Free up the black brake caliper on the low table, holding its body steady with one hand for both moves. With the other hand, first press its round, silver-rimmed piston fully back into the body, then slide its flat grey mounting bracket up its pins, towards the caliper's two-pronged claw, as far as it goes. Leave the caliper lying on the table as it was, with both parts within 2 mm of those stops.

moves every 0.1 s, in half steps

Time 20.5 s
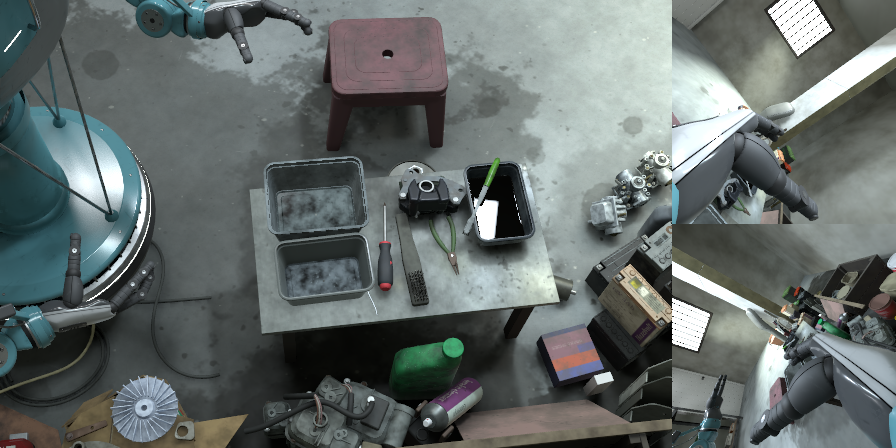C563 R422811393530488595590536475096t515488623i521606624m504606625e336766381 L483794481561486422421495439096t515512623i521394624m504394625e396753535

hold
R500504500 L500504500
R500514500e503516508 L500514500e498512498
R500528500e501532512 L500528500e498522496
R498540502e499544512 L500540500e500532496
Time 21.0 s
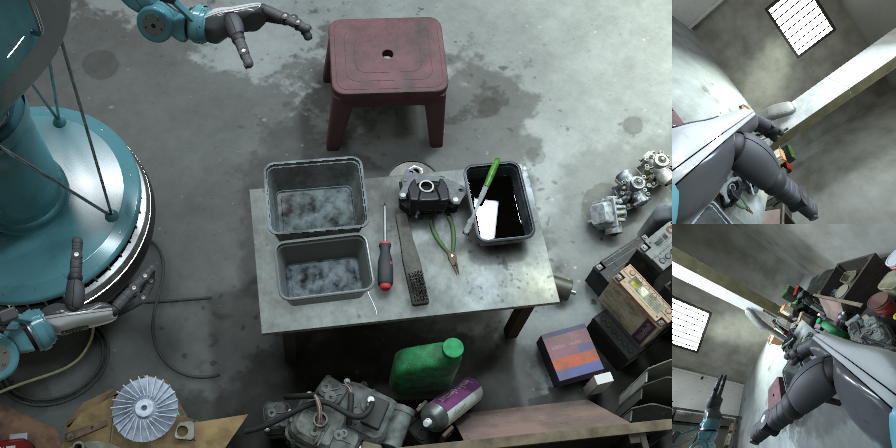C563 R422816393530489595590536475096t515488623i521606624m504606625e337769383 L483798481561486422421495439096t515512623i521394624m504394625e396755534

R500548502502500500500e505546510 L500546500502500500500e504536494
R500556500e513548507 L500556500e507542491
R500552498e508548505 L500552500e507540491
R500546500e504546504 L500548500e507538493
R500542500500500502500e498544506 L500540500e504534496
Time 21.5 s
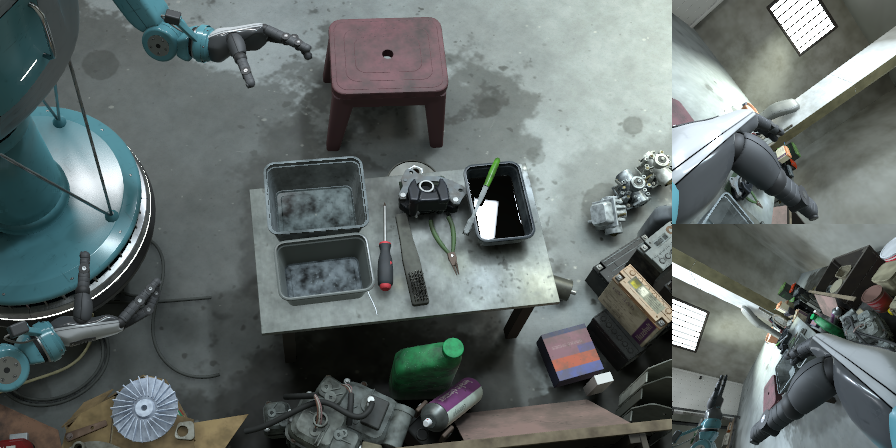C563 R422829393530488594590537476096t515488623i521606624m504606625e339782384 L483812481561487422421495439096t515512623i521394624m504394625e398766532

R500542500e498544504 L500540500e504534496
R500542500e500544504 L500540500e504534496
R500542500e502544504 L500542500e506534495
R500540500e500544502 L500542500500500502500e506534495
R500540502e500542502 L500542500e506534495
